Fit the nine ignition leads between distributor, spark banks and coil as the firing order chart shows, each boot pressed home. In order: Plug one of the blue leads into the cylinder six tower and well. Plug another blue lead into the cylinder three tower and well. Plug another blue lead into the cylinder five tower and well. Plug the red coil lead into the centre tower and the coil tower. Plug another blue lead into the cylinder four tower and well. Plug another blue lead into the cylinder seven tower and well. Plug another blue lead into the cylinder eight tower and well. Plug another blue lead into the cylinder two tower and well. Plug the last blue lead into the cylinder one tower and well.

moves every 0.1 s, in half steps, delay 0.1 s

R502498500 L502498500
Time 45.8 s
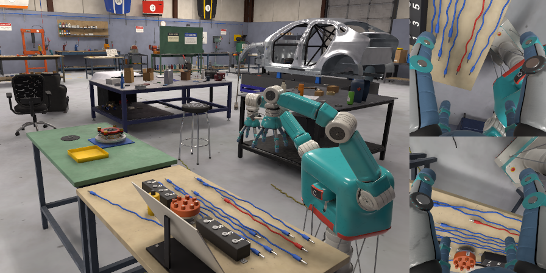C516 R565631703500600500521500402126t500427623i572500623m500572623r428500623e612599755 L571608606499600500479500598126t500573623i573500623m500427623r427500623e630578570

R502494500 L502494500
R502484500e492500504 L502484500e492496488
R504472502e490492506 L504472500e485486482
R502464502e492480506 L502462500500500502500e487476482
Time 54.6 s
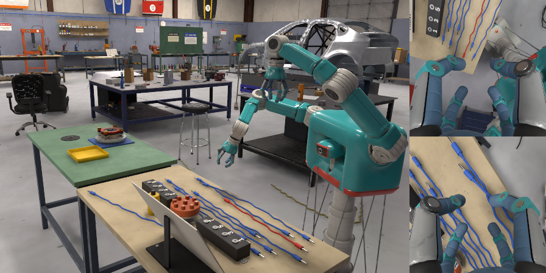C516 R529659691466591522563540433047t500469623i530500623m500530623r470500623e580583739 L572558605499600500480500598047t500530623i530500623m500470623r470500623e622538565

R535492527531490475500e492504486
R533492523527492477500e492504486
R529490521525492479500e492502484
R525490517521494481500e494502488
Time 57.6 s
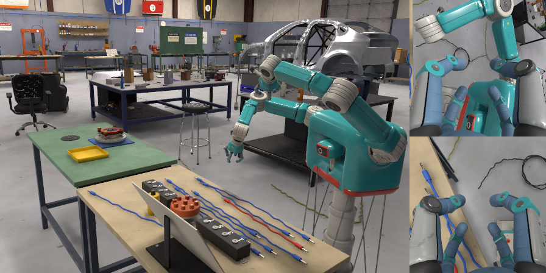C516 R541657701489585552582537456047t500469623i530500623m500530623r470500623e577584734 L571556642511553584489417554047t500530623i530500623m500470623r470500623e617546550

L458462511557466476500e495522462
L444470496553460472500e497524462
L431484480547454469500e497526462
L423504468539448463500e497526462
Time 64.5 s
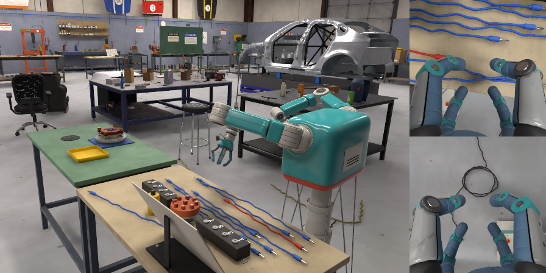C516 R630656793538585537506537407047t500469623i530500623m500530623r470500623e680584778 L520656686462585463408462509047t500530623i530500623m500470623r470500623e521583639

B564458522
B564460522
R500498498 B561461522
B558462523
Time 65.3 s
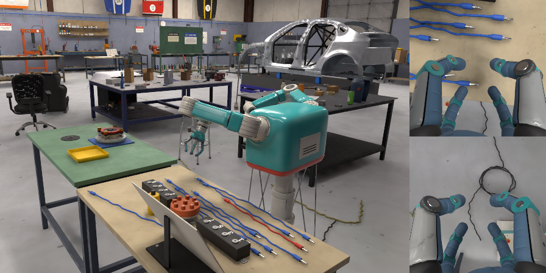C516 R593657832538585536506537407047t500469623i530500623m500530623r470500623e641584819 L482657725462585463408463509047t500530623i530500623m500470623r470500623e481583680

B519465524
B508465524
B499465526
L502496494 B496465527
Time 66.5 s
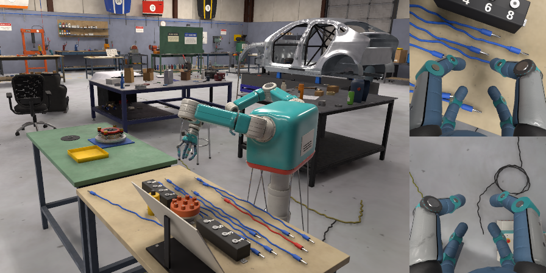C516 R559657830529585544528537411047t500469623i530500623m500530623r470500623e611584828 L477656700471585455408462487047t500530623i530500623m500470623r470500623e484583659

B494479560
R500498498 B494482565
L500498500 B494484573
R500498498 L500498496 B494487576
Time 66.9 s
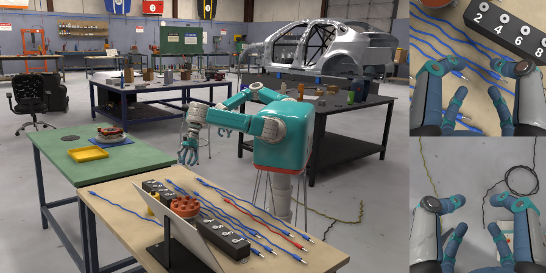C516 R534657818518585550546537419047t500469623i530500623m500530623r470500623e582585827 L481656673482585450413462468047t500530623i530500623m500470623r470500623e499583632

B495490577
R500498500 B495493580
B496495584
L502498498500498500500 B496498585
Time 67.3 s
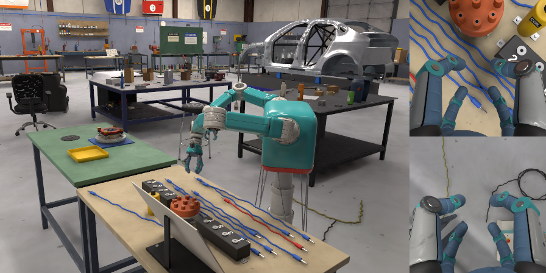C516 R512657801508585552561537430047t500469623i530500623m500530623r470500623e561585822 L490656649492585447421462451047t500530623i530500623m500470623r470500623e513583615

B497502584
B498505585
B500508584
R500498498 B500510584
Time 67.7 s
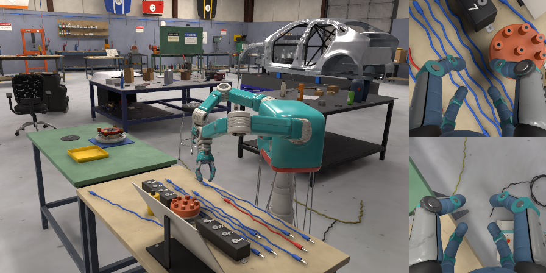C516 R491656777495585553576537447047t500469623i530500623m500530623r470500623e533585809 L507656624505585447436462433047t500530623i530500623m500470623r470500623e537583597

L500498498 B500513579
B499516573
B499519566
B498521560
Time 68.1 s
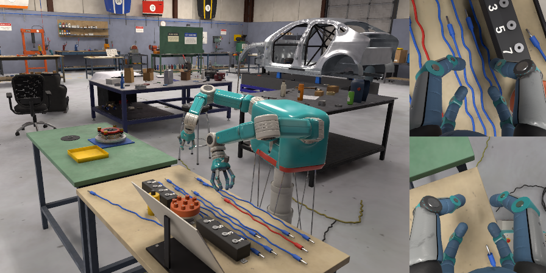C516 R472656744481585550588537469047t500469623i530500623m500530623r470500623e502585783 L528656601519585451456462418047t500530623i530500623m500470623r470500623e568583582

B497524555
B496526552
L500498500 B495529549
B495530546
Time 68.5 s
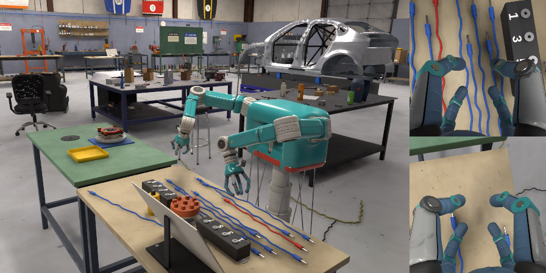C516 R466656726475585546591537482047t500469623i530500623m500530623r470500623e492585770 L541656591526585454468462413047t500530623i530500623m500470623r470500623e582583578

R502498502 B495532541
B496534532
L500496502500502500500 B496535525
R502496502 L500496502 B496537516
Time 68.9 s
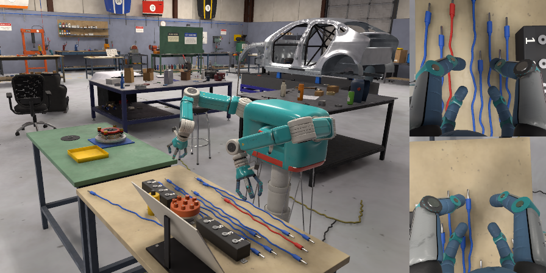C516 R463657710469585543593537493047t500469623i530500623m500530623r470500623e482585755 L553657585531585457478462410047t500530623i530500623m500470623r470500623e597583577

B496537511
hold
hold
hold
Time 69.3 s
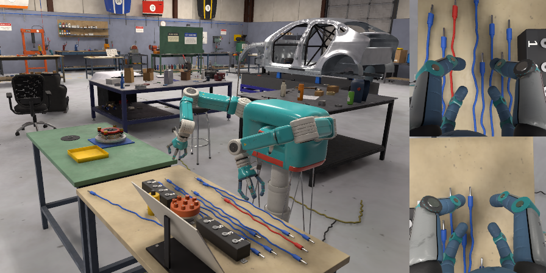C516 R463656709469585543593537493047t500469623i530500623m500530623r470500623e482584754 L554656585531585457478462410047t500530623i530500623m500470623r470500623e598583577

R502498502
hold
hold
hold
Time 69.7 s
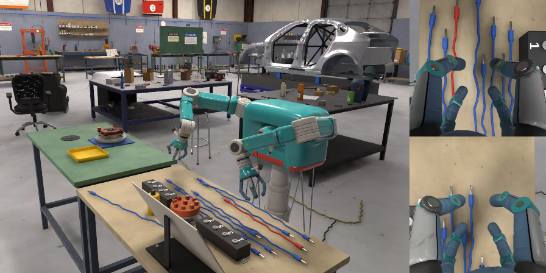C516 R463656708469585543593537494047t500469623i530500623m500530623r470500623e482584753 L556656585532585457479462410047t500530623i530500623m500470623r470500623e599583577

hold
hold
R498520498 L498520500 B500500500
R492544496 L494544496
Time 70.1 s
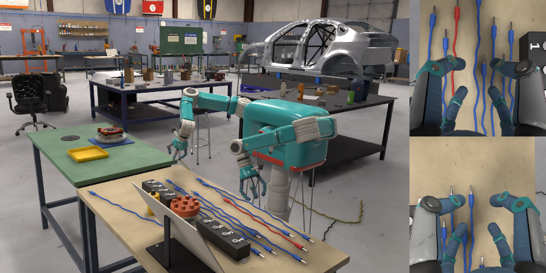C516 R463658708469585543593537494047t500469623i530500623m500530623r470500623e481586753 L555658585531585457479462410047t500530623i530500623m500470623r470500623e599584578

R488562492 L492562492
R486568492 L490568496500500500500
R488572494 L490572498
R488570494 L490572496
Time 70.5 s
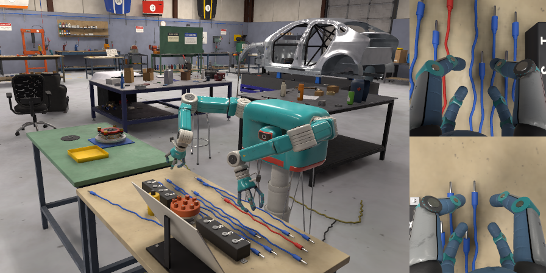C516 R461671706469585543593537494047t500469623i530500623m500530623r470500623e481592749 L554671583532585458480463410047t500530623i530500623m500470623r470500623e596591578

R488562494 L490562496
R490548494 L494548496
R496526498 L498526498
hold
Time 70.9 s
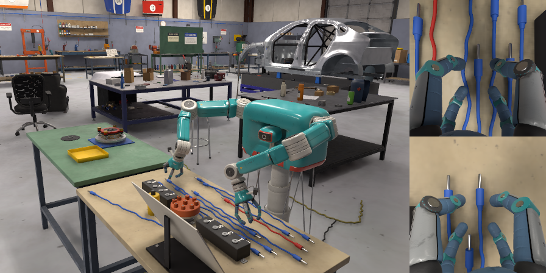C516 R458684705469585543593537495047t500469623i530500623m500530623r470500623e481601745 L552684582532585458479463410047t500530623i530500623m500470623r470500623e593601581

hold
hold
R496508512500498500500t500506500i495500500m500495500r505500500 L506508494t500495500i495500500m500505500r505500500
R491520524 L512520488e504504498
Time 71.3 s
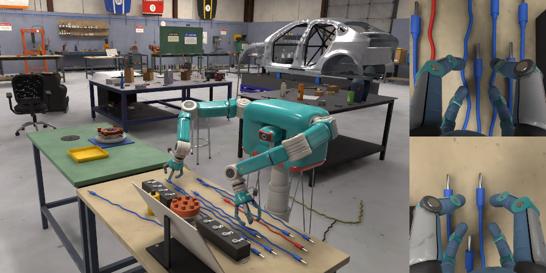C516 R458684705468585542593537495047t500469623i530500623m500530623r470500623e481602745 L552684582532585458480462410047t500530623i530500623m500470623r470500623e593602581

R489528530t500506500i494500500m500494500r506500500 L514528488500502500500t500495500i495500500m500505500r505500500e504510498
R487528528t500507497i489500496m500489496r511500496 L512526490t500497499i494500498m500506498r506500498
R491528522t500501499i498500499m500498499r502500499 L510524492500502500500t500490496i484500494m500516494r516500494
R494524514i500500501m500500501r500500501 L506518494t500497499i495500498m500505498r505500498
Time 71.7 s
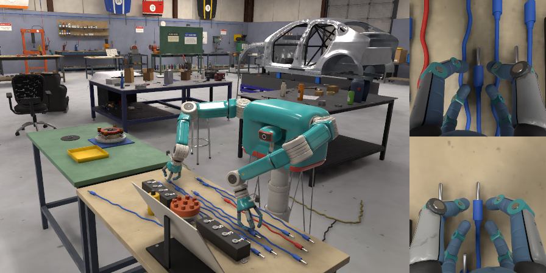C516 R455691711468585542593537496030t500478622i522500622m500522622r478500622e481604748 L554690579532585457479463410035t500524623i524500623m500476623r476500623e594604580

R498522508i503500502m500503502r497500502 L504518498t500493497i490500496m500510496r510500496
R498520504t500499501i502500501m500502501r498500501e502508494 L504516498t500504502i507500503m500493503r493500503
L504510500t500504502i507500503m500492503r492500503
R502506500500498500500 Lm500491504r491500504
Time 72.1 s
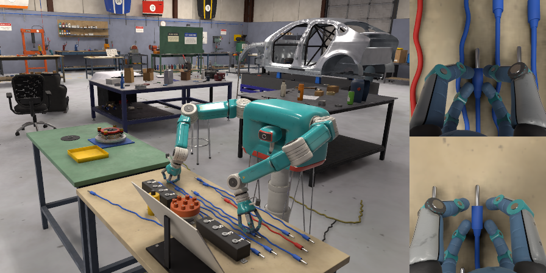C516 R454695712468585542593537495032t500476623i524500623m500522622r478500622e481607748 L554694579531585457478462410025t500520621i517500621m500482621r482500621e594607580

Rm500503501r497500501 L502502500m500493503r492500503
Rm500504502 Lm500493503
Rm500505502r495500502 Lm500493502r493500502
Rt500504500i496500500m500500502r500500502 Lt500496500i496500500m500500501r500500501
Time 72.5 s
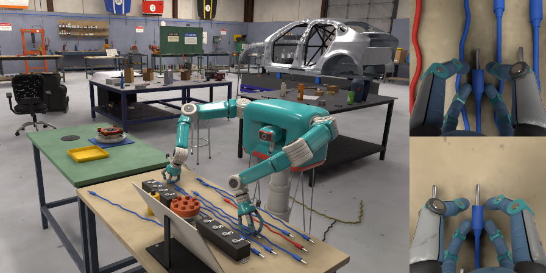C516 R454695712467585542593538496031t500476623i524500623m500521622r479500622e481607748 L555694578531585457478462410032t500524623i523500623m500478623r478500623e594607580

Rt500505500i495500500m500498501r502500501 Lm500503500r503500500
Rt500505500i495500500 Lt500496500i496500500m500504500r504500500
Rt500505500i495500500m500502501r498500501 Lt500496500i495500500m500505500r504500500
Rt500505500i495500500 Lt500496500m500504500r502500500
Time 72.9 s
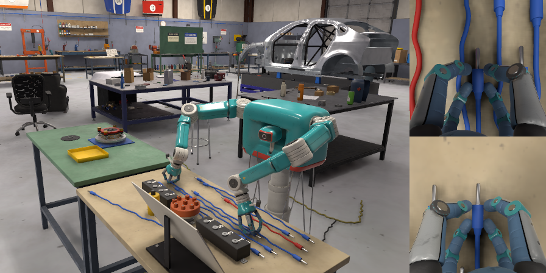C516 R454695712467585542593537496024t500481623i519500623m500519622r481500622e481607748 L554694579531585457478463410025t500519623i519500623m500481623r480500623e594607580

Rt500505500i495500500 Lt500496500i495500500m500499500r499500500
Rt500505500i495500500 Lt500496500i495500500
Rt500505500i495500500 Lt500496500i495500500
Rt500505500i495500500 Lt500496500i495500500
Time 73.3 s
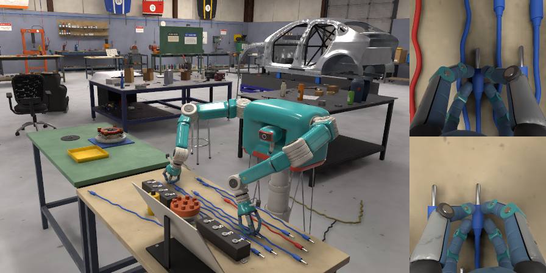C516 R454695712467585542593537496018t500487623i514500624m500519622r481500622e481607748 L554694579531585457478463410019t500514623i514500623m500481623r480500623e594607580

Rt500501500i498500499m500501501r500500501 Lt500496500i495500500
Rt500509494i485500491m500487494r513500494 Lt500496500i495500500
Rt500505496i491500494m500492497r508500497 Lt500499500i498500499m500501500r501500500
R500500502i491500495 L502500500t500494497i490500495m500509497r509500497
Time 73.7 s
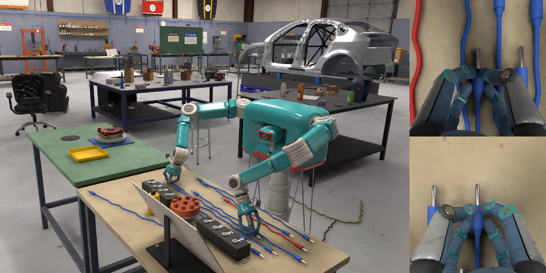C516 R454695712467585542593537496016t500488623i513500623m500518622r482500622e481607748 L555694579531585457478462410017t500511624i512500624m500481623r480500623e594607580

R504490500t500505497i489500494 L504490504r510500497
R508476498t500506497i488500494m500492497r508500497 L504476508i490500495
R510464498498502500500t500506497m500490495r510500495 L504464512500498500500t500495497i491500495m500509496r509500496
R514454500498506500500t500505498i494500497m500488494r513500494 L505456518500494502500i492500495m500510495r511500495
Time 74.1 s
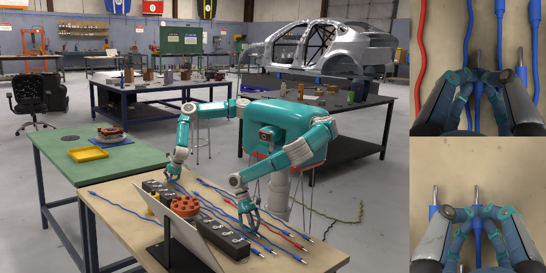C516 R455693712468585542593537496012t500492621i508500620m500518622r482500622e481606748 L555691579532585457478463410011t500508622i507500622m500483623r482500623e594606580

R518440505496512496500t500505498m499487494 L507440528504486502500t500495498i491500495m500511495r512500495
R518428511494520492500t500506497i494501497m499486493r515501493 L507428534510480504500t500494497i490500494m500512494r513500494
R513420530488530486500t500506496i489500493m499486493 L507422538516470510500i489500493m500513493r514500493
R507418542479536483500t500507496i488500493m499485493r516501492 L507422542522464513500t500493496i488500493m500514493r516500492
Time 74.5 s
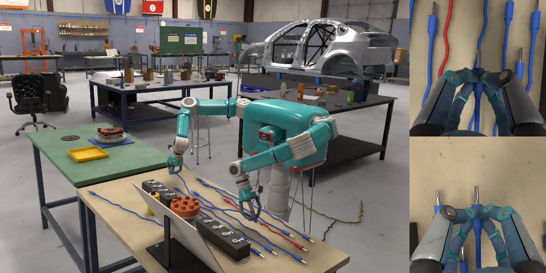C516 R459678715479589541593532480010t500493620i507500620m500517622r483500622e481596757 L556677587534589468494468405010t500507621i506500621m500484622r482500623e598597577

R501412544473536481500i487500492m499484492r517501491e504474550 L499416540527464519500t500492495i487500492m500515492r517500491e541456477
R497404534469534481500t500508495i486500491m499483491r518501490e520448579 L489408538529466523500i486500491m500516492r518500491e543452479
R491394518464528485500t500509494i485500490m499482489r519501489 L473396531525472529500t500491494i485500490m500517491r519500490
R484386502458520491500i484500490m499481489r520501489 L459390521521480537500i484500489m500518490r520500489
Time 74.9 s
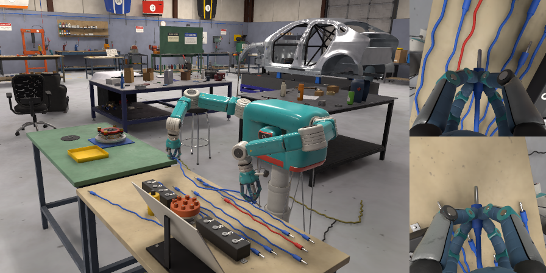C516 R458658721499597523587512453009t500494620i506500620m500516622r483500622e485585774 L553658595522597493521489403008t500506621i506500621m500484622r482500623e607587572

R480390487456512497500t500510494i483500489m499480488r521500488 L450392514515488540500t500490493i483500488m500519489r521500488
R477392477456508501500t500510493i482500487m499479487r523500486 L442392510511492542500t500489493i482500487m500520488r523500487
R477396471456508503500t500511492m499478486 L436396508511494544500i481500487m500521488r524500486e522464499
R475400467456510503500t500512492i481500486m499477486r525500485 L432400506509494544500t500488492i480500486m500522487r525500485
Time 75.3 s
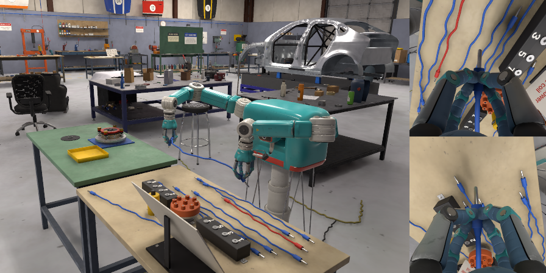C516 R454638717500600494584496446008t500494620i506500620m500516621r483500622e489580783 L542638598496600503529504404007t500506620i505500620m500485622r482500622e613581571

R477418461456514503500t500512492i480500485m499476485r526500484 L426414510509488544500t500487491i479500485m500523486r526500484
R481442453456520505500t500512491i479500484m499476484r526500483 L416436513509482544500i478500484m500523485r527500483
R484478442458526505500m499476484 L408470515507476540500t500486490i477500482m500524484r528500482
R488510434462534503500m498476484e500504502 L404500517505470536500t500485489i476500481m500525483r529500481
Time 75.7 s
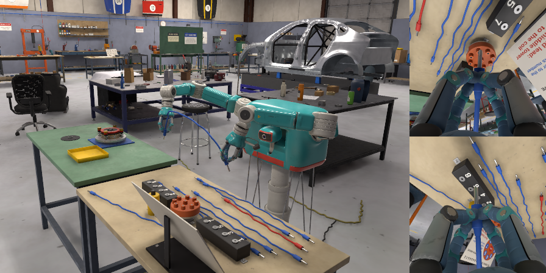C516 R449623706494593463577481439007t500495619i506500620m500516621r483500622e491578787 L524622600464593507534521408006t500506620i505500621m500486622r482500622e613577572

R494546430468540503500t500513491i478500483m498475483r527500482 L405532521505464532500i476500480m499526482r530501480
R498570428474542503500m498475483 L407558521507462526500t500484488i475500479r531501478
R504586428478542501500t500515488i475500479m498472479r530500478 L409574521507460522500t500483488i474500478m499527481r532501478e429540534
R504594428480542501500t500516487i474500477m498471478r532500476 L409580521505460520500t500483487i473500477m499528479r533501476
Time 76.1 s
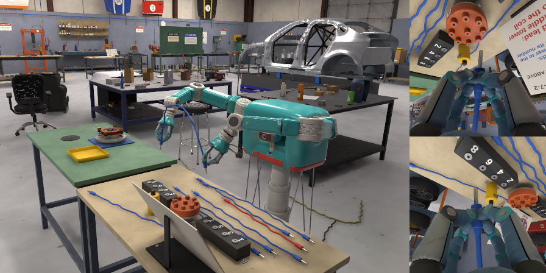C516 R447634691478583448557467425007t500495619i506500619m500515621r483500621e490581785 L503630604444583499551533421006t500505620i505500620m500486621r482500622e602582576

R504594432480542499500t500517486i473500476m498470477r533500475 L413580523505460518500t500482486i473500476m499529478r534501475
R504590434480540499500i473500475m498469476r533500474 L419580520505462518500i472500475m499530478r534501474
R498580444484536498500t500518485i472500474m498469475r534500473 L432574512504466514500t500481485i471500474m499530477r535501473
R491568458488532498500m498468475 L450566502504470510500t500480484i471500472m499531475r536501471
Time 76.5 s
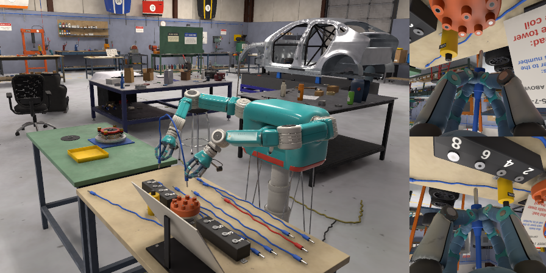C516 R447655676463575445533456417006t500495619i505500619m500515621r483500621e484590774 L484647608436576485566544439005t500505620i504500620m500486621r483500622e586593586

R485552472492526498500t500516487i474500477m498471478r532500476 L468554493502478508500i470500471m499532474r537501470
R486538484496518498500t500514490i477500481m498474482r529499480 L480540489500484504500t500479483m499532474r537501470
R490520492498510500500t500511493i480500485m498478486r526499484 L492520492500490502500t500481485i472500474m499530477r535501473
Rm498478486 L500506498t500486490i478500482m498523484r528502481
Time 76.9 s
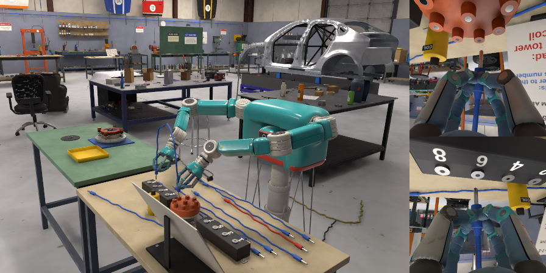C516 R444666670455573449519452415006t500495619i505500619m500515621r483500621e482602765 L477658606436573476573548451005t500505620i504500620m500486621r483500622e579603595

Rt500511492m498477485r526499483 Lm498523484r528502481
Rm497477485r526499483 Lm498523484r529502481
Rm497477485r526499483 Lm498523485r529502481
Rm497477485r526499483 Lm498523485r529502481
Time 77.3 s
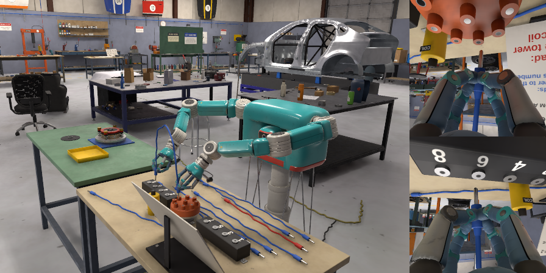C516 R444666670454573449518451415006t500495619i505500619m500515621r483500622e481603765 L477658606436573476573548451006t500505620i504500620m500486621r482500622e579604595

Rt500512492m497477485r526499483 Lm498523485r529502481
R500502500500500498500m497477485r526499483 L498500500502500502500m498523485r529502481
R498512494500500496500m497477485r526499483 L494508498506500506500m498523485r529502481
R498520492500500494500m497477486r526499483 L492514498508500506500m498523485r529502481
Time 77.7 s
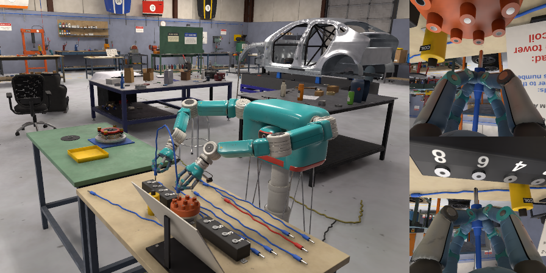C516 R443667670455573449517451414006t500495619i505500619m500515621r483500622e481603765 L477659605435573477573549452006t500505620i504500620m500486621r482500622e579604595

R496520490500500492500m497477486r526499483 L492516496508500506500m498523485r529502481
R498516494m497477486r526499483 L494512498506500506500m497523485r529502481
R500510498500500498500m497477485r526498483 L498508502504502504500m497523485r529503481
R502506500m497477485r526498483 L500506502502500502500m497523485r529503481
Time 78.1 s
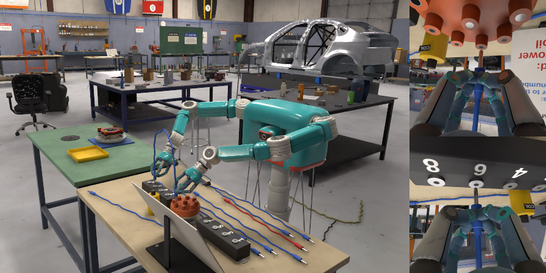C516 R442672668458575449515451414007t500495619i505500619m500515621r483500622e481605761 L475663605432571481570555455006t500505620i504500620m500486622r482500622e579608595

R502506500m497477485r526498483 L502506502m497523485r529503481
R502508500m497477485r526498483 L502508502m497523485r529503481
R502510502m496477485r526498483 L502510502m497523485r529503481
R502506502m496477485r526498483 L502506500m497523485r529503481
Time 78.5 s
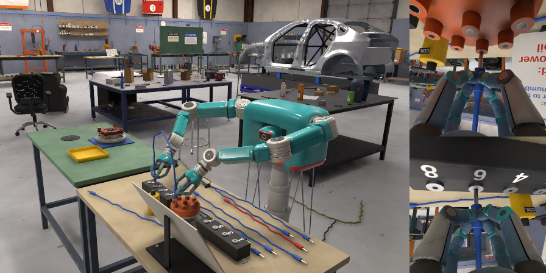C516 R443674668458575449515450415007t500495619i505500619m500515621r483500622e481606761 L475665605432571481570555455006t500505620i504500620m500486621r482500622e579609596

Rm496477485r526498483 Lm497523485r529503481
Rm496477485r526498483 Lm497523485r529503480
Rm496477485r526498483 Lm497523485r529503480
Rm496477485r526498483 Lm497523485r529503480
R500502502m496477485r526498483 L502502502m496523485r529503480e498496502
R500510502m496477485r526498483 L502510502m496523485r529504480
